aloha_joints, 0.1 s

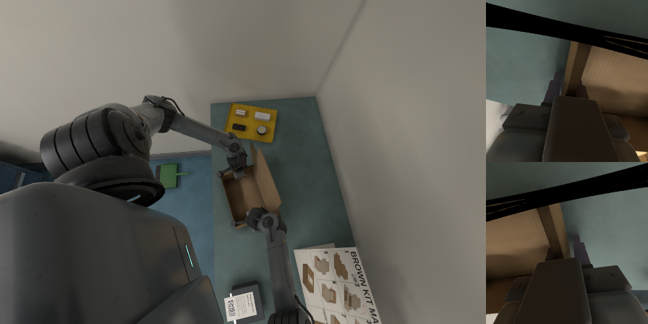R joints 28 -4 -85 56 -48 -52 132, 256 88 819, 0 0 -100, -10 -99 0, 26. L joints 6 48 -51 84 -43 -37 83, 282 339 818, 0 0 -100, -11 -99 0, 26. Torso joints 670. Base. Head 66 69. Camera 183 51 1777, 15 33 -93, 91 -41 0
[0.101, 0.841, -0.882, 1.459, -0.753, -0.645, 1.449, 0.28, 0.484, -0.077, -1.492, 0.970, -0.839, -0.910, 2.305, 0.28, 0.670, 0.000, 0.000, 0.000, 1.153, 1.200]

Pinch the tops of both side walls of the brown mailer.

[0.100, 0.844, -0.881, 1.466, -0.755, -0.647, 1.452, 0.28, 0.484, -0.076, -1.490, 0.974, -0.841, -0.912, 2.306, 0.28, 0.671, 0.000, 0.000, 0.000, 1.151, 1.200]
